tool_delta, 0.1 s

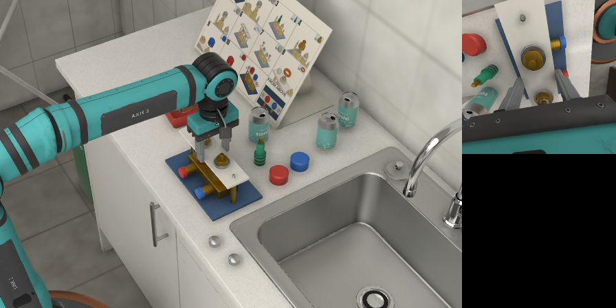R -23 1235 1249, 0 100 0, -84 0 -54, 57. Camera 1335, 1 71 71, 100 -2 0

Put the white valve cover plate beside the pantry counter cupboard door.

R500500488500500500488
